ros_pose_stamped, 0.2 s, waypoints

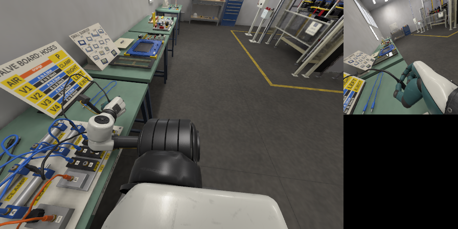R 343 -480 166, 70 -54 -47, -58 -81 7, 2, tips 22 34 107, 19 56 107, 7 45 62, -10 43 56, -22 42 51. Base. Head -85 49. Camera 16 -84 577, 3 -65 -76, -100 -9 4
pose: {position: {x: 0.3428, y: -0.4795, z: 0.1663}, orientation: {x: 0.823, y: -0.246, z: 0.478, w: 0.184}}
gripper: {position: 0.0019}
thumb: {thumb_x: 0.0218, thumb_y: 0.0336, thumb_z: 0.1068}
index: {index_x: 0.0186, index_y: 0.0562, index_z: 0.1074}
middle: {middle_x: 0.0068, middle_y: 0.0449, middle_z: 0.0624}
ring: {ring_x: -0.0100, ring_y: 0.0434, ring_z: 0.0560}
little: {little_x: -0.0218, little_y: 0.0423, little_z: 0.0509}
base: {forward: 0.0000, left: 0.0000, turn_left: 0.000}
head: {pan: -1.482, tilt: 0.853}

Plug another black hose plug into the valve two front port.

pose: {position: {x: 0.3435, y: -0.4782, z: 0.1668}, orientation: {x: 0.824, y: -0.244, z: 0.476, w: 0.187}}
gripper: {position: 0.0000}
thumb: {thumb_x: 0.0225, thumb_y: 0.0441, thumb_z: 0.1022}
index: {index_x: 0.0204, index_y: 0.0471, index_z: 0.1016}
middle: {middle_x: 0.0068, middle_y: 0.0448, middle_z: 0.0624}
ring: {ring_x: -0.0104, ring_y: 0.0428, ring_z: 0.0556}
little: {little_x: -0.0214, little_y: 0.0422, little_z: 0.0510}
base: {forward: -0.0132, left: 0.0502, turn_left: 0.000}
